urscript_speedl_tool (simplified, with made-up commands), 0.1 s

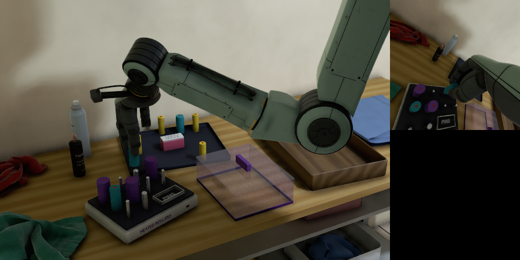R -156 546 1050, 0 100 0, -30 0 95, 12, tips 20 40 149, 31 70 150, 7 72 150, -14 52 67. Base. Camera 691, -1 44 90, 100 3 0

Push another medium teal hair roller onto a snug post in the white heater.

speedl(in_tool([-0.005, 0.007, 0.061, 0.00, 0.00, 0.00]), a=5)
rq_move(255)
set_thumb([0.000, 0.000, 0.000])
set_index([0.000, 0.000, 0.000])
set_middle([0.000, 0.000, 0.000])
set_ring([0.000, 0.000, 0.000])
set_base([0.000, 0.000, 0.00])
